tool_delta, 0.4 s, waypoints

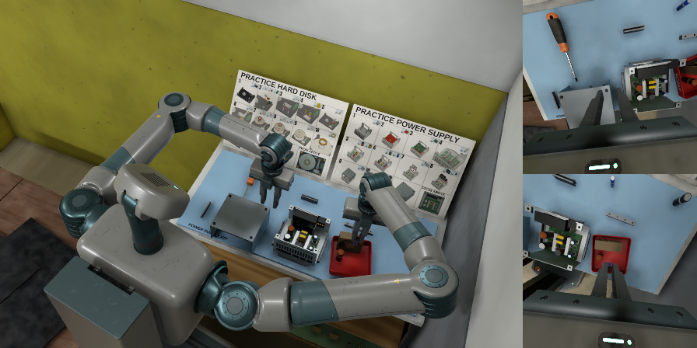R 344 1341 837, -1 100 0, 98 1 -21, 11. L 77 1354 976, 0 100 0, 92 0 -40, 32. Base. Camera 1496, 3 78 63, 100 -4 0

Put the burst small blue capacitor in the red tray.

R498521580499500496497 L500500500500500500500 B500500500
